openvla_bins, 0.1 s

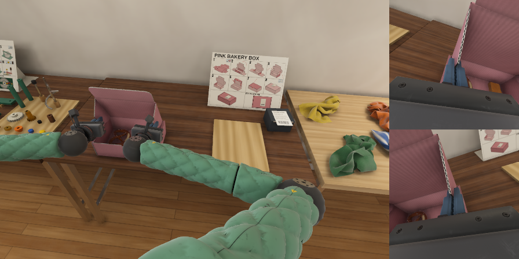R -167 -23 892, 13 -43 89, 98 16 -7, 2. L -410 -42 904, 1 -43 90, 100 0 -1, 2. Base. Camera 1528, 3 -73 -68

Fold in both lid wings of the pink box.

128 134 130 141 129 128 0 127 134 129 142 129 127 0 128 128 128
